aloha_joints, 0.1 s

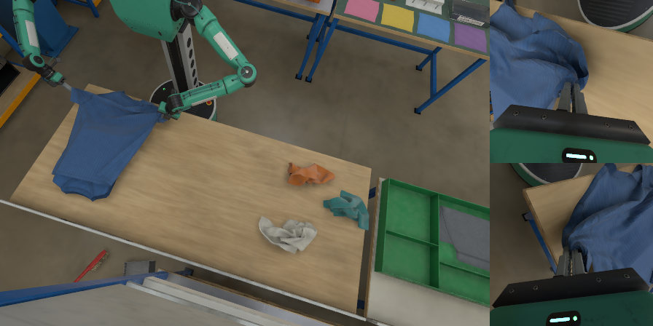R joints 62 73 -86 102 108 -57 -158, 499 -360 880, 0 51 -86, 10 85 51, 4. L joints 59 60 -81 114 88 -55 -125, 487 193 890, 1 -51 -86, -13 85 -51, 4. Torso joints 695. Base. Camera 1107 761 2123, -38 -4 -93, -30 95 8
[1.026, 1.044, -1.419, 1.992, 1.534, -0.959, -2.185, 0.04, 1.085, 1.278, -1.502, 1.783, 1.891, -0.990, -2.750, 0.03, 0.695, 0.000, 0.000, 0.000]

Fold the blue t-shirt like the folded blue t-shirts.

[1.024, 1.059, -1.440, 1.977, 1.568, -0.921, -2.257, 0.00, 1.062, 1.279, -1.497, 1.759, 1.930, -0.980, -2.830, 0.04, 0.696, 0.000, 0.000, 0.000]
